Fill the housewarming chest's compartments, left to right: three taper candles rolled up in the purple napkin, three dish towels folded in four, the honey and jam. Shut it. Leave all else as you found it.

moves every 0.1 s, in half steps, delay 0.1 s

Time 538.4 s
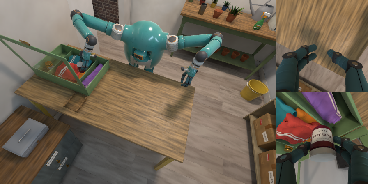C554 R406705453455587478543500410048t500467645i512533646m488532646e396649528 L604698419479596483498517598025t500522646i512480647m488479646e663645488

R430500542500526500500
R430500542500526500500
R433498541500526500500
R430498542502528501500e506500534
R430500542502526501500
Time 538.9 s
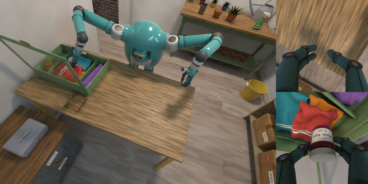C554 R388705465451586490520500402048t500467645i512533646m488532646e398647541 L604698419479596483498517598025t500522646i512480647m488479646e663645488

R432500543499526502500
R434502543499526502500
R435502546500524500500
R436504548500522500500
R438506551499520502500
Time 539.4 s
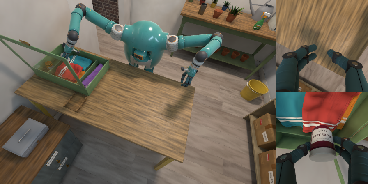C554 R369706478450586502497500400048t500467645i512533646m488532646e400646549 L604698419479596483498517598025t500522646i512480647m488479646e663645488

R439508552499518502500e509500527
R442510555500516500500e509502527
R444510556500516500500
R444510558500516500500
R444510558500516500500
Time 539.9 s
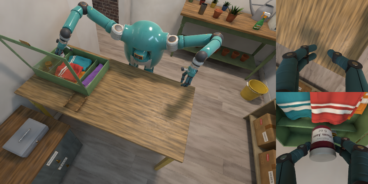C554 R354709492451586510480500402048t500467645i512533646m488532646e403645556 L604698419479596483498517598025t500522646i512480647m488479646e663645488

R444510556499514502500
R444510558499514502500
R444510558500516500500e503504508
R448510553500516500500e499508504
R468506533
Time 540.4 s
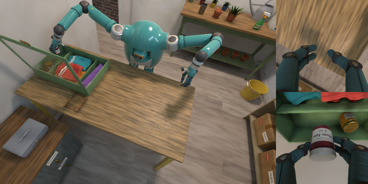C554 R339712508453586517466500406048t500467645i512533646m488532646e405644559 L604698419479596483498517599025t500522646i512480647m488479646e663645488

R489500511
hold
hold
hold
hold
R500512500
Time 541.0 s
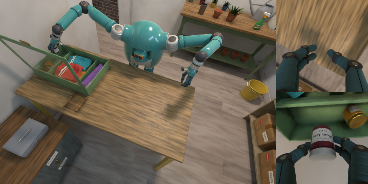C554 R336712511453586518464500407048t500467645i512533646m488532646e405645559 L604698419479596483498517598025t500522646i512480647m488479646e663645488

R500526500
R500532500
R500530500
R499530502
R500528500
